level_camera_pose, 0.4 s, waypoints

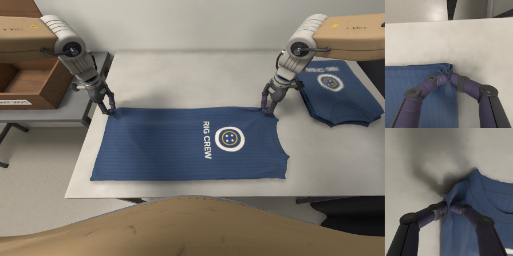R 291 530 392, 0 100 0, 1 0 -100, 0, tips 0 -9 144, 0 8 143. L -325 531 387, 0 100 0, -1 0 100, 0, tips 0 9 144, 0 -7 144. Base. Head 0 60. Camera 557, 0 87 49, 100 0 0
R573633348500600500501500400000t500500500i500500500 L419633347500600500499500600000t500500500i500500500 B500500500 E500500

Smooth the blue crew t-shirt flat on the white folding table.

R573632349500600500501500400026t500486503i500515503 L419632348500600500499500600026t500514503i500485503
